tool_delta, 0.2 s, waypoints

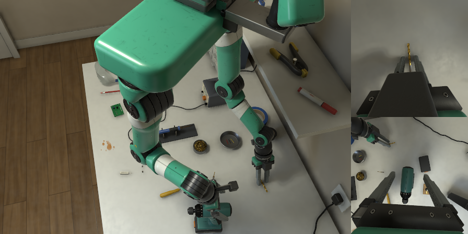R 154 1092 420, 42 90 12, 5 11 -99, 80. L 361 1332 614, 12 94 -33, -94 0 -35, 24. Base. Camera 1346, 0 82 58, 100 0 0

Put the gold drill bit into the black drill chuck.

R499500500499501501500 L500500500500500500499 B500500500
